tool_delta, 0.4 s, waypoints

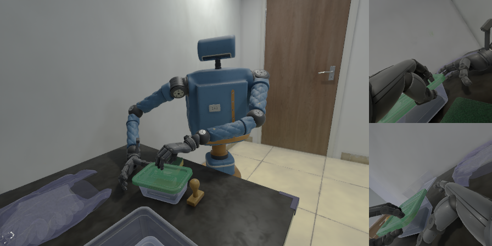R -216 396 646, 80 19 -57, -57 -5 -82, 96, tips 17 -36 107, 32 129 106, 6 131 108, -20 131 104. L -129 365 648, -59 76 -28, 59 64 48, 20, tips 17 -30 123, 25 -67 124, 6 -66 125, -14 -64 120. Camera 442, -2 28 96, 100 9 0

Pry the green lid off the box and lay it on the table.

R500500500t500499500i500500500m500500500r500500500 L501502498497513515484t501485496i499508498m500507498r500502500
